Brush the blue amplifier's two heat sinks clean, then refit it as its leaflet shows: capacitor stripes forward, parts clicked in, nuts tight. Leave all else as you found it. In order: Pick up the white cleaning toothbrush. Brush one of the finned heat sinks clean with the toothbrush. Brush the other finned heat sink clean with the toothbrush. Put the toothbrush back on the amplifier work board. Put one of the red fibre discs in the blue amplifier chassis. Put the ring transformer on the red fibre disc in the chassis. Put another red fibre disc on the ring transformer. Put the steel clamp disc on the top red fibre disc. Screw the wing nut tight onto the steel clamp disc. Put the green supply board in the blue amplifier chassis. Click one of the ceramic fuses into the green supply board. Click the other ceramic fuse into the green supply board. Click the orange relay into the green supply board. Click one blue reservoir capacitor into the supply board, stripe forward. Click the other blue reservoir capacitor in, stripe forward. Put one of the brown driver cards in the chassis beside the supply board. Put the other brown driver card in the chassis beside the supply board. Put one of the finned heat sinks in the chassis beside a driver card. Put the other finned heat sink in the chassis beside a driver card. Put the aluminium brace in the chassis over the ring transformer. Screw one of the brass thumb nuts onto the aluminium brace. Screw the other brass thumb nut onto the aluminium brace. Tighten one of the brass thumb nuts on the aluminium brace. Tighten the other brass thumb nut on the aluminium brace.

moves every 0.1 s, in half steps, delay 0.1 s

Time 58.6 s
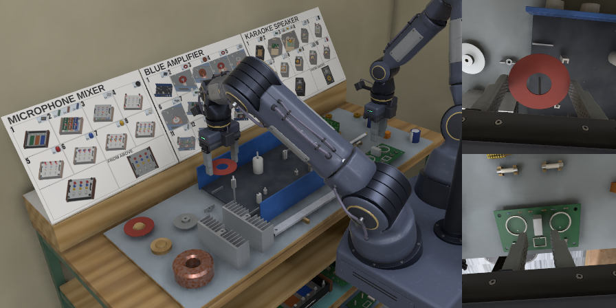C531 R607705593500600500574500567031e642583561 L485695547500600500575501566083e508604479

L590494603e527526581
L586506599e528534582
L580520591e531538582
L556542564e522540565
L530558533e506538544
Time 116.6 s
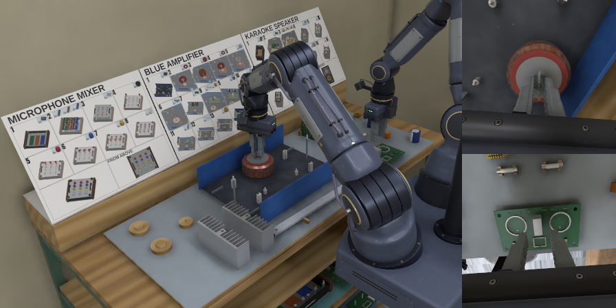C531 R607705593500600500574500567031e642583562 L511704578500600500420500560013e531609511

L500498497499616499500
L501498499499616499500
L501498499500614500500
L501498499500612500500
L501498499500614500500e468518490
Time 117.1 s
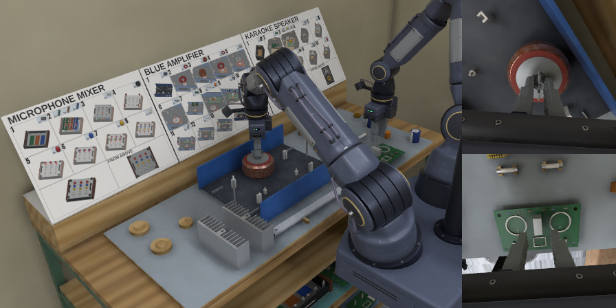C531 R607705593500600500574500567031e642583561 L512704578500600500512500599013e524611509

L501498499500616500500
L501498499499616499500
L501498499499612499500
L501498499500612500500
L503498500500614500500
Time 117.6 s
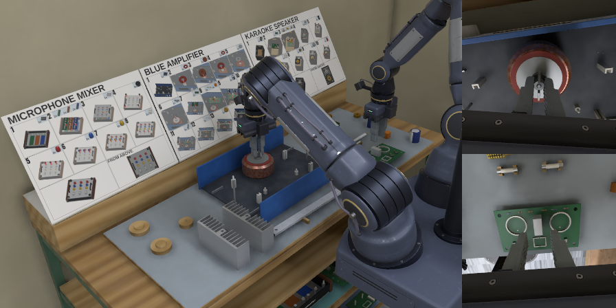C531 R607705593500600500574500567031e642583562 L511704578500600500587500549013e517615506

L503498500500616500500
L503498500501616499500e477524493
L503498500501616499500
L503498500500614500500
L503498500499614499500
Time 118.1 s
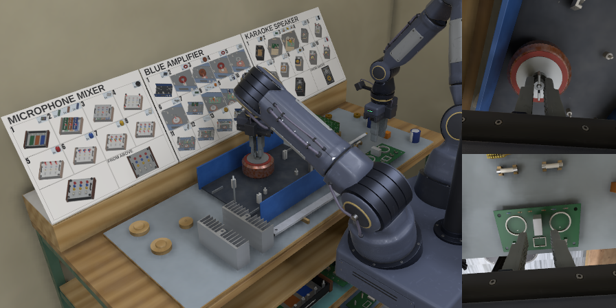C531 R607705593500600500574500567031e642583561 L511704578499600500581500441013e512619504

L503498500499614499500
L504498498501616499500e480524498
L504498498501616499500
L504498498501614499500
L504498498499612499500
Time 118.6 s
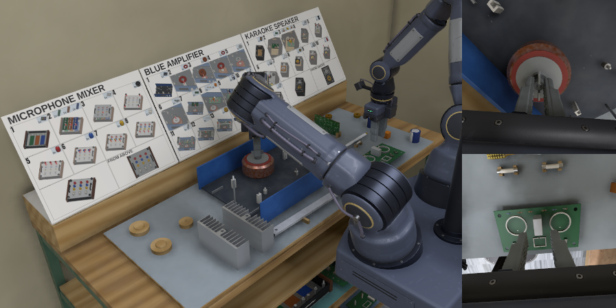C531 R607705593500600500574500567031e642583562 L511705578499600500488500401013e508624503

L504498498499614499500
L504498498499616499500e487526499
L504498498500616500500
L503498497500608500500
L503498497499568499500
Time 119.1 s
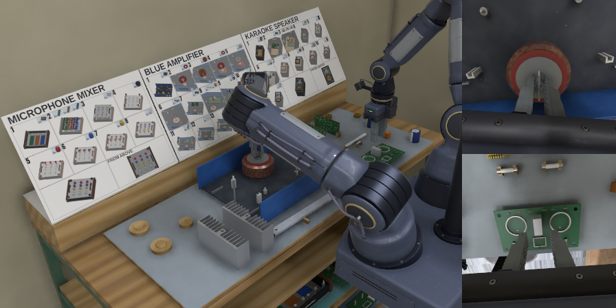C531 R607705593500600500574500567031e642583562 L511705578499600500408499460013e505629502

hold
hold
L503498497501500499500
hold
hold
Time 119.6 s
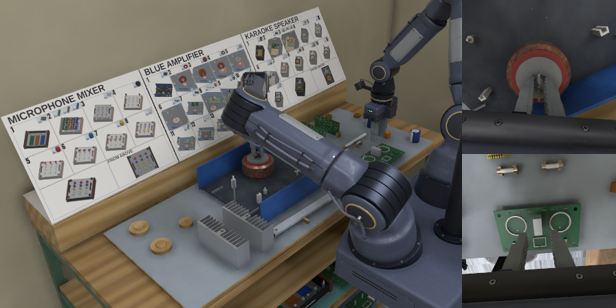C531 R607705593500600500574500567031e642583562 L511705578500600500401500489013e504630502

L503498497500500500533
hold
hold
hold
hold
hold
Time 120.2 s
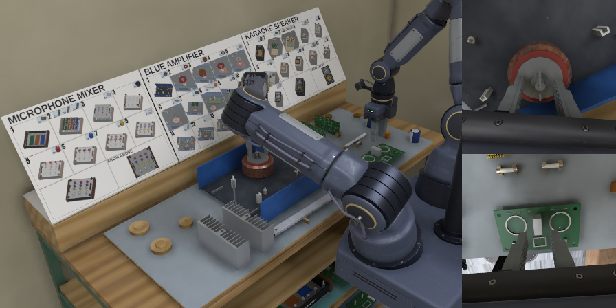C531 R607705593500600500574500567031e642583562 L512704578500600500401500489040e504630502

L500498497500492500500
L500498497500454500500
L501498499500412500500
L501498499500390500500e507490504
L501498499500388500500
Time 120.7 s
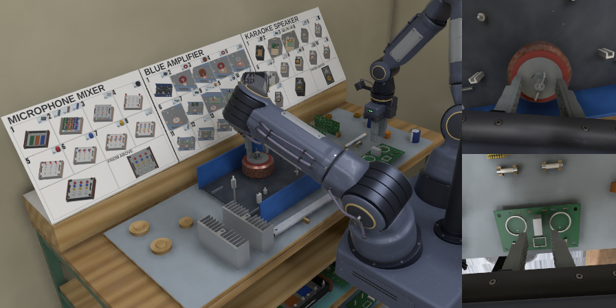C531 R607705593500600500574500567031e642583562 L512704578500600500414500449046e505628502

L500500497500386500500
L500498497501384501500
L500498497501384501500
L501498499500388500500e512490505
L500498497500386500500
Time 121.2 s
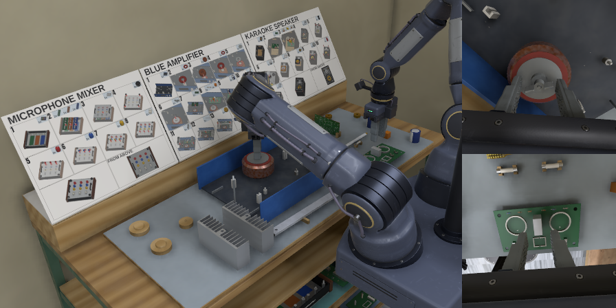C531 R607705593500600500574500567031e642583562 L511705578500600500501500400046e508623503

L500498497500384500500
L501498499500384500500
L501498499500386500500
L501498499500386500500
L500498497500386500500e514488505
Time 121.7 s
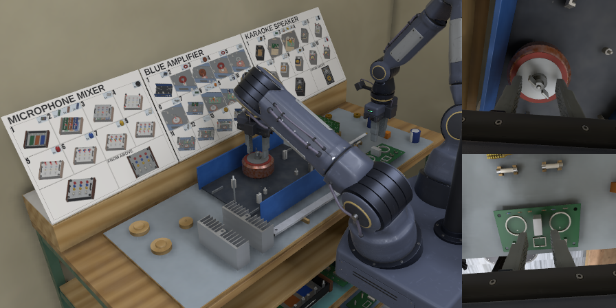C531 R607705593500600500574500567031e642583562 L511704578500600500587500451046e512619504

L500498497500384500500
L500498497500388500500
L501498499501386501500
L501498499501384501500
L501498496500388500500e517490508
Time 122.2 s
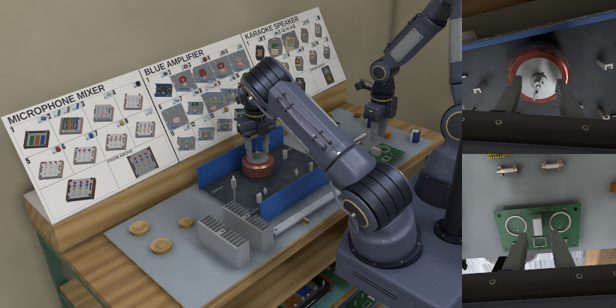C531 R607705593500600500574500567031e642583562 L511704578500600500591500542046e517615506

L500498497500386500500
L501500499500386500500
L501498499500384500500
L500498497501386501500
L500498497501386501500
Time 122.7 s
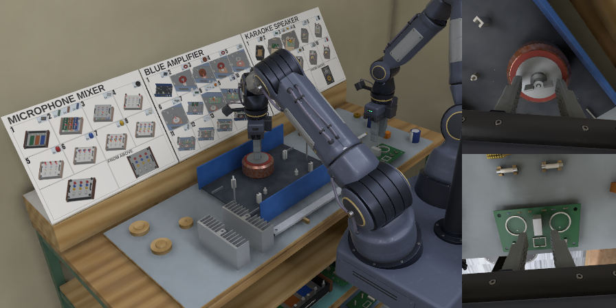C531 R607705593500600500574500567031e642583562 L512704578500600499499501600046e524611509

L500500497500386500500e522494509
L501498499500386500500
L501498499501386501500
L500498497501386501460
L500498497500388500460
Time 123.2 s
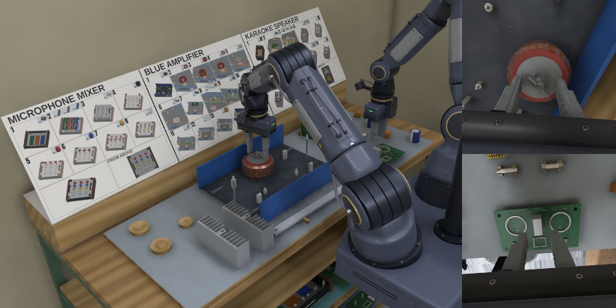C531 R607705593500600500574500567031e642583562 L512704578500600500413500549046e531609512

L500500497500394500460
L501498499501434501460
L500498497501476501473
hold
hold
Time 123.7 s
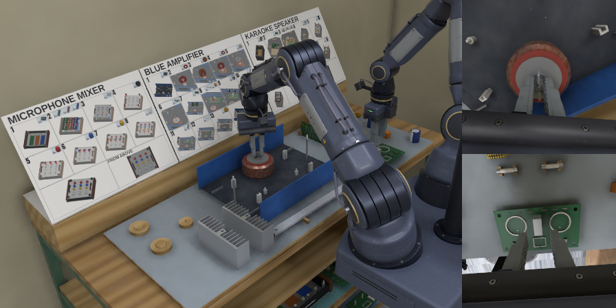C531 R607705593500600500574500567031e642583562 L511705578500600500400500490013e536608514

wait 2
L503498497500546500500e480504493
L503498497500592500500
L503498497499616499500
L503498497499618499500
L503498497500614497500
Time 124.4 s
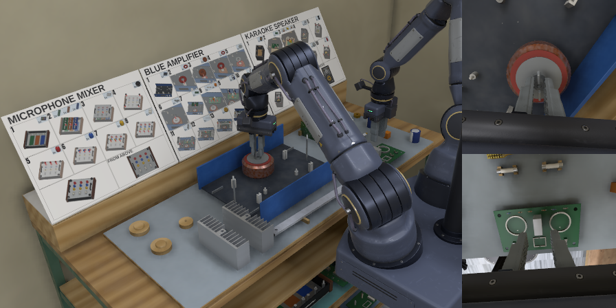C531 R607705593500600500574500567031e642583562 L511705578499600500414499551013e532608512

L503498497500616497500
L501498499499614499500
L501498499499614499500
L501498499500616500500e467518489
L501498499501614499500
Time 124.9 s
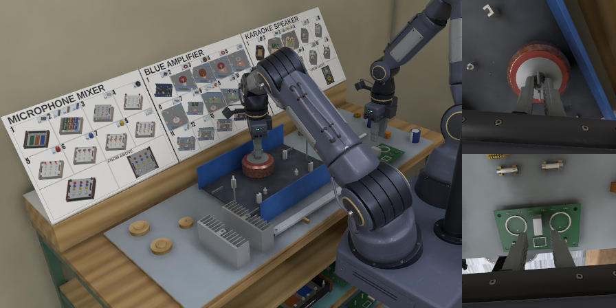C531 R607705593500600500574500567031e642583562 L511705578499600500502500600013e525611509

L501498499500612497500
L501498499499614499500
L501498499500614500500
L501498499500616500500
L501498499500614500500
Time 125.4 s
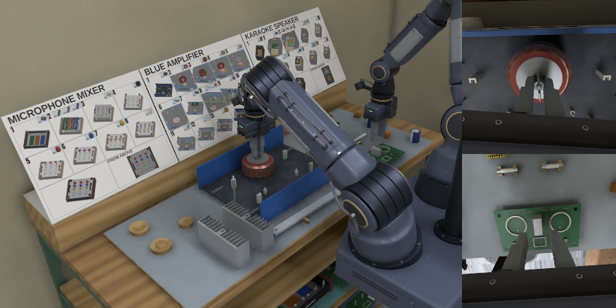C531 R607705593500600500574500567031e642583561 L511705578500600500582500558012e518614506

L501498499500612500500
L503498500500614500500e476522494
L503498500500614500500
L503498500499614499500
L503498500500614497500
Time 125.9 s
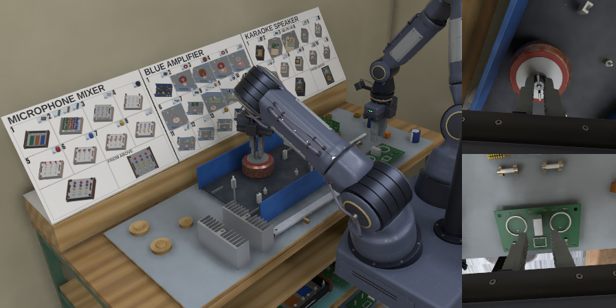C531 R607705593500600500574500567031e642583562 L511705578499600500586501450012e512619504

L503498500501616499500
L503498500501614499500
L504498498500612500500e483524495
L504498498500614500500
L504498498501614499500
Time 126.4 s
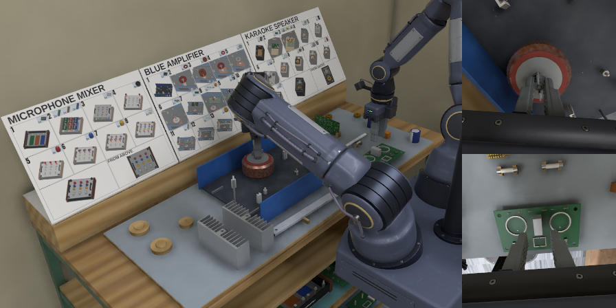C531 R607705593500600500574500567031e642583562 L511705578499600500499500400012e508623503

L504498498500614497500
L503498497499614499500
L501498499500612500500
L501498499500614500500e489522501
L501498499500608500500
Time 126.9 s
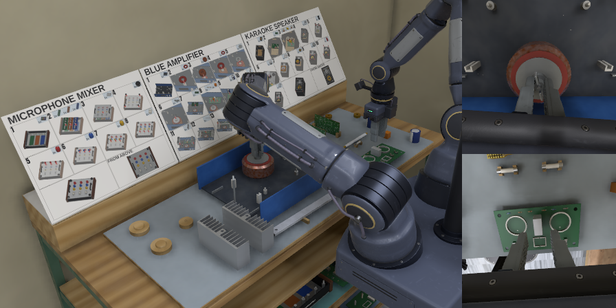C531 R607705593500600500574500567031e642583561 L511705578500600500413500450012e505628502

L501498499500568500500
hold
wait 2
L501498499500500500534
hold
hold
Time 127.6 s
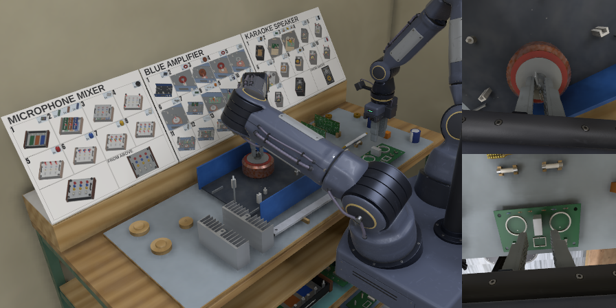C531 R607705593500600500574500567031e642583562 L511705578500600500401500489012e504630502

hold
hold
hold
L501498499500474500500
L501498499500430500500
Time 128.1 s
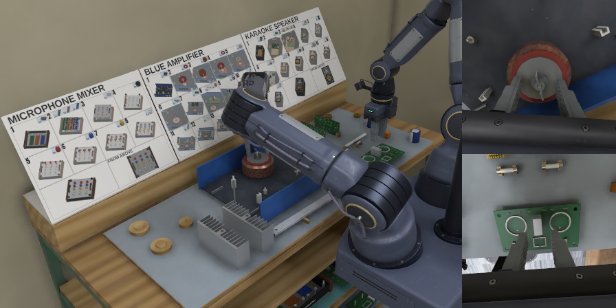C531 R607705593500600500574500567031e642583562 L511705578500600500401500489046e504630502

L501498499500398500500e507490501
L500498497501390501500
L500500497501386501500
L501498499500388500500
L500498497500388500500e510488504
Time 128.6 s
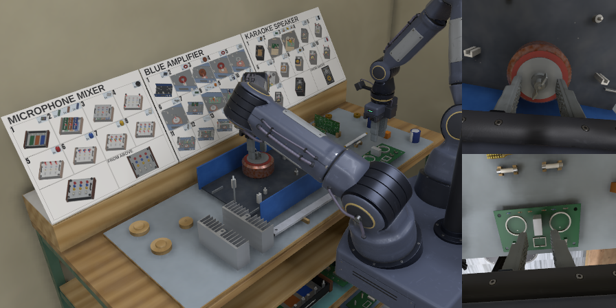C531 R607705593500600500574500567031e642583562 L511705578500600500443500418046e506626502

L500498497500386500500
L501500496500384500500
L501498499501388501500
L501498499501386501500e513486506
L500498497500388500500
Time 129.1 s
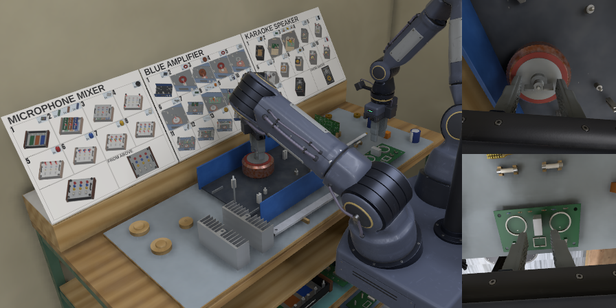C531 R607705593500600500574500567031e642583562 L512705578500600500543500410046e510622503

L500498497500386500500
L501498499500386500500
L501498499500386500500
L500498497500386500500
L500498497501388501500e514490505
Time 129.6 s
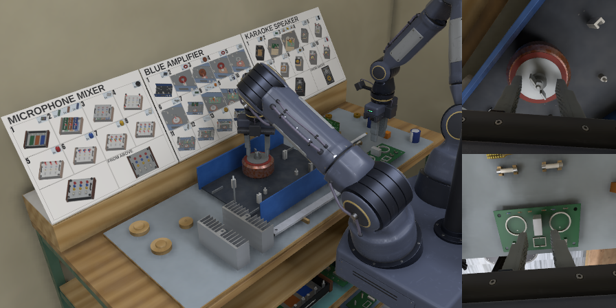C531 R607705593500600500574500567031e642583562 L512705578500600500600500491046e515617505

L500498497501384501500
L501498499500384500500
L501498499500386500500
L501498499500388500500
L500498497501384501500
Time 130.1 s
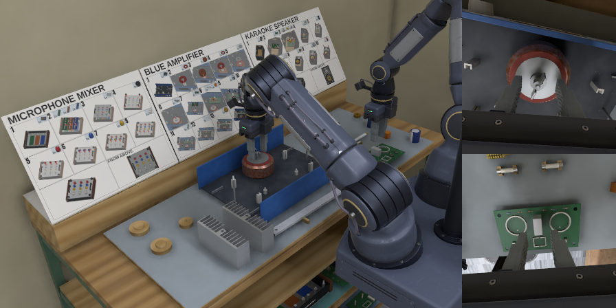C531 R607705593500600500574500567031e642583562 L512705578500600499559501581046e520614507

L500498497501386501500
L501498496501388499500
L501498499501386499500e519492509
L500498497500384500500
L500500497500384500500
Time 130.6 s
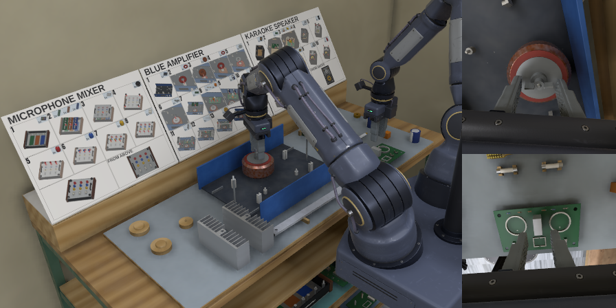C531 R607705593500600500574500567031e642583562 L512705578500600500469500595046e526610510

L501500499501386501500
L501498499500386503460
L501498496500386500460e525498512
L500498497500410500460
L500498497500456500500
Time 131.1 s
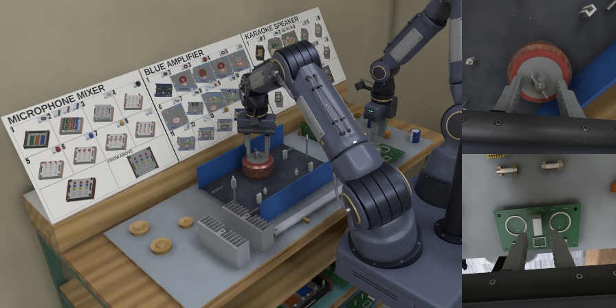C531 R607705593500600500574500567031e642583562 L512705578500600500402500520046e534608513

L501498499500488500468
hold
hold
hold
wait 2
L503498497500548500500
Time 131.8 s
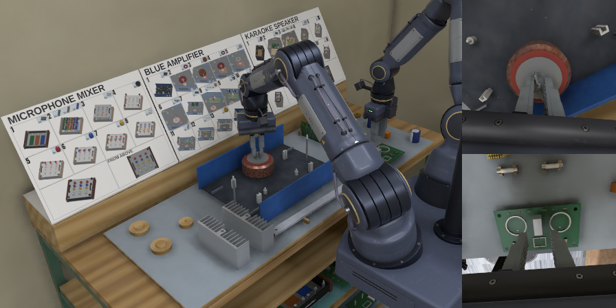C531 R607705593500600500574500567031e642583562 L511705578500600500401500490012e535608514

L503500497500594500500
L503500497500616500500
L503500497500616500500
L503500497499614499500
L503500497499612499500e464516489
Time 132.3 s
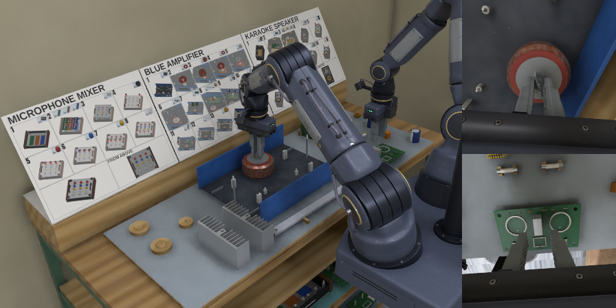C531 R607705593500600500574500567031e642583562 L511705578499600500426499568012e530609511

L501500499499616499500
L501500499500616497500
L501500499500616497500
L501500499500612500500
L501500499500616500500
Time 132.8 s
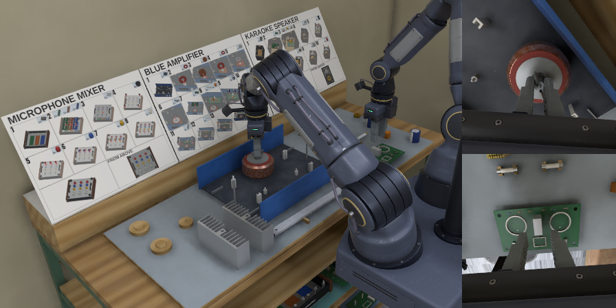C531 R607705593500600500574500567031e642583562 L511705578500600500522500597012e523612508

L501500499500614500500
L501500499499616499500
L501500499499614499500e471524493
L501500499500616500500
L501500499501614499500
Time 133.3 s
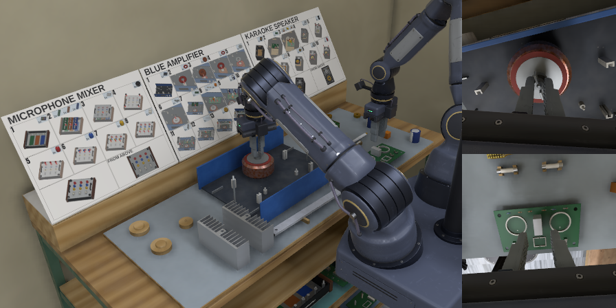C531 R607705593500600500574500567031e642583562 L511705578499600500595501530012e517615506

L503500500500616500500
L503500500500614500500
L503500500499614499500
L503500500499616499500e481524494
L503500500501612499500
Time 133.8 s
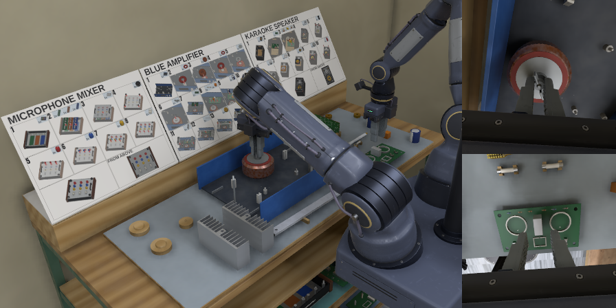C531 R607705593500600500574500567031e642583562 L511705578499600499574500433012e512620504

L503500500501614499500
L504500498501616499500
L504500498500614500500
L504500498499616499500e484526497
L504500498499616499500
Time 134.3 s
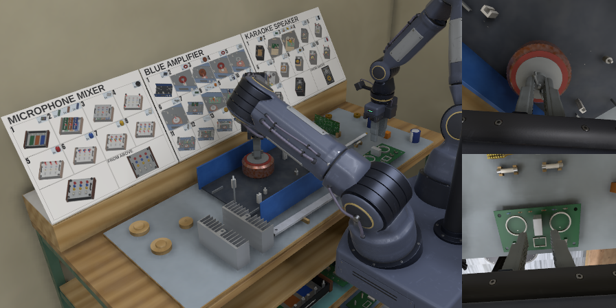C531 R607705593500600500574500567031e642583562 L511705578499600500480500402012e508624503

L504500498499616499500
L504500498499614499500
L503500497499612499500
L503500497499608499500e489524498
L503500497499570499500
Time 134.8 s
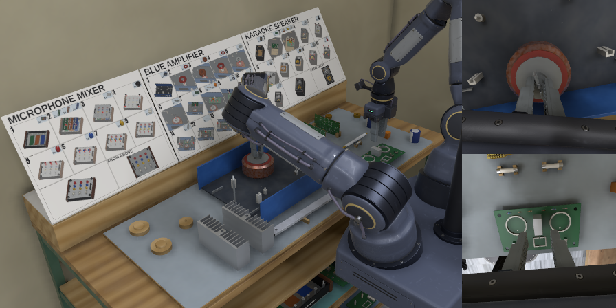C531 R607705593500600500574500567031e642583562 L511705578499600500405499468012e505629502

hold
hold
hold
L503500497501500499534
hold
hold
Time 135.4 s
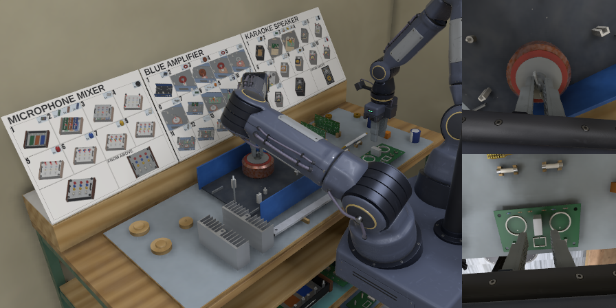C531 R607705593500600500574500567031e642583561 L511705578500600500401500488012e504631501

hold
hold
L500498497500500500500
hold
hold
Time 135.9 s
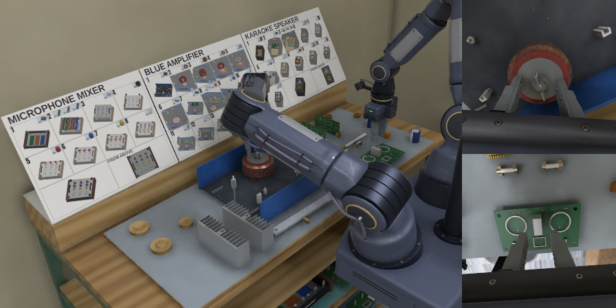C531 R607705593500600500574500567031e642583561 L512705578500600500401500489046e503631501

L500498500500476500500
L500498500500436500500
L500498497500406500500
L500498497500394500500
L503498497500392500500e509488505
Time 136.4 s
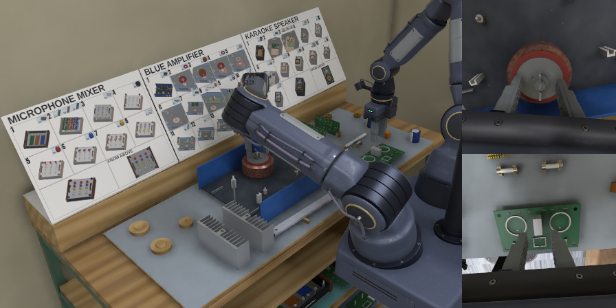C531 R607705593500600500574500567031e642583561 L512705578500600500409500460046e505629502

L501498499500392500500
L500498497500394500500
L501498499500394500500
L501498499501394501500e512488505
L500498497500394500500
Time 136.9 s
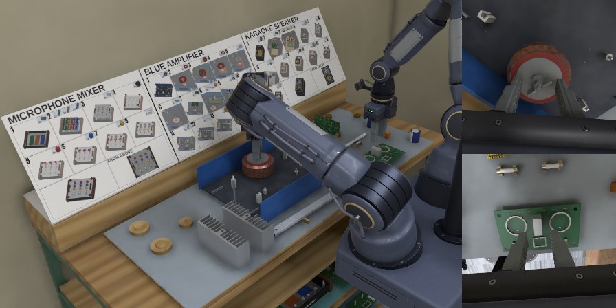C531 R607705593500600500574500567031e642583562 L512705578500600500493500400046e508624503

L500498497500394500500
L501498499500394500500
L501498499500394500500
L500498497500394500500e513488506
L500498497500394500460
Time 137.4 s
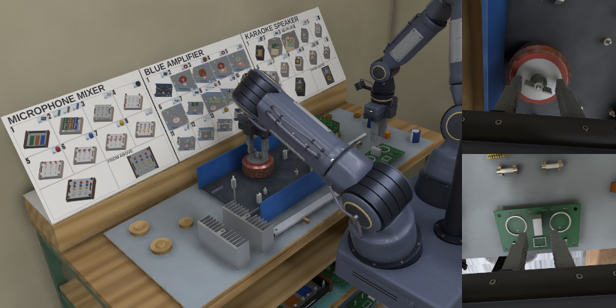C531 R607705593500600500574500567031e642583561 L512705578500600500579500439046e512620504

L500500497500390500460
L501498499500416500460
L501498499500460500460
hold
L503500497500500500500
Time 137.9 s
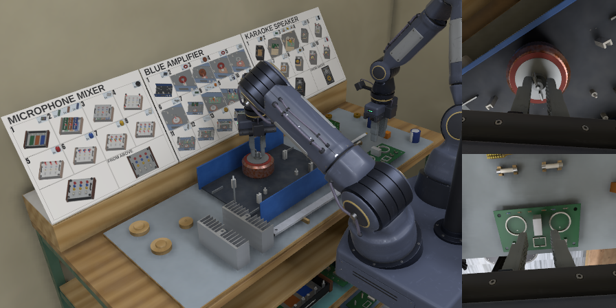C531 R607705593500600500574500567031e642583562 L512705578500600500599500510019e515617505

hold
hold
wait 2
L503500497500544500500
L503500497500588500500e480520495
L503500497500608500500
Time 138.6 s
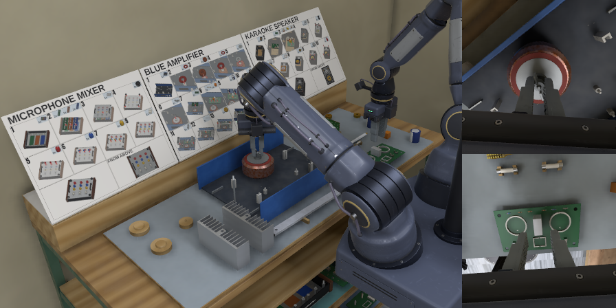C531 R607705593500600500574500567031e642583562 L511705578500600500600500492012e515617505

L503500497500610500500
L503500497500608500500
L503500497500604500500
L501500499500580500500
L501500499500556500500
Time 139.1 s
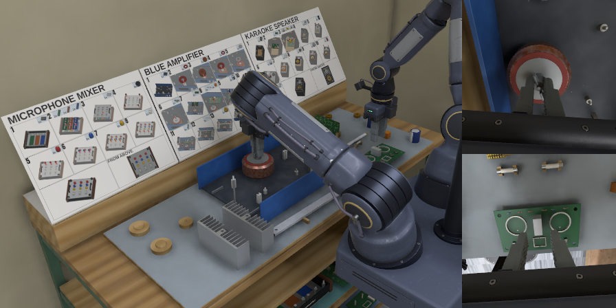C531 R607705593500600500574500567031e642583562 L511705578500600500552500414012e510621503

L501498499500498500500
hold
hold
hold
hold
L500498497500526500500
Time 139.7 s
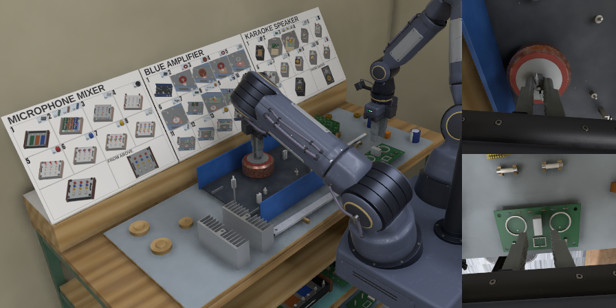C531 R607705593500600500574500567031e642583562 L512705578500600500547500412012e510622504

L500498497500556500500
L500498497500572500500
L500498497501570501500
L500498497501546501500
L501498499500522500500
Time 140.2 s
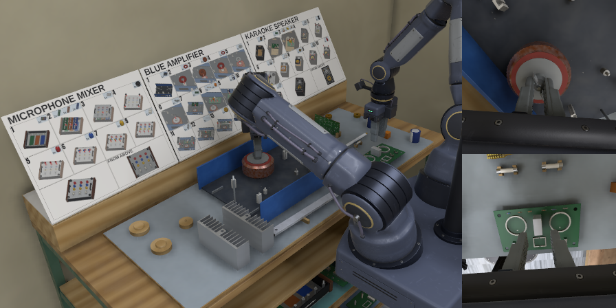C531 R607705593500600500574500567031e642583562 L512705578500600500503500400012e509623503

hold
hold
L501498499501504501534
hold
hold
hold
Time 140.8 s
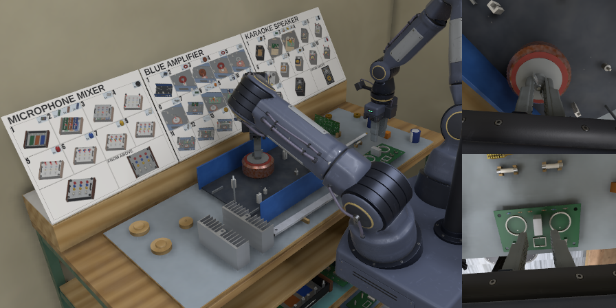C531 R607705593500600500574500567031e642583562 L512705578500600500500500400012e508623503

hold
hold
hold
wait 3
L498500496
hold
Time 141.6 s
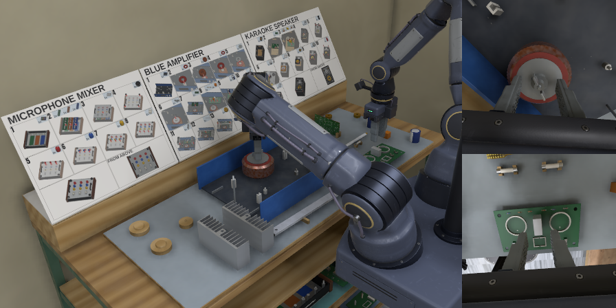C531 R607705593500600500574500567031e642583562 L512705578499600500498500400046e508623503

hold
hold
R500508497 L501482499
R500518497 L500468497
R500534497 L497458489501492499500
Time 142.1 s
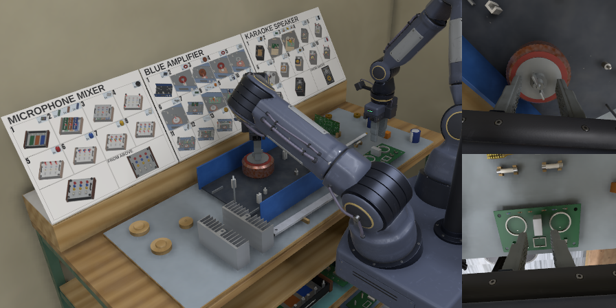C531 R607705593500600500574500567031e642584562 L511705578499600500498500400046e508623503

R499544499 L492460474500482500500e492480474
R500546497 L479464449500464500500
R500538497 L468472422500450500500
R500522497 L461476403500442500500
R500512497500500500469 L458480394499440499500
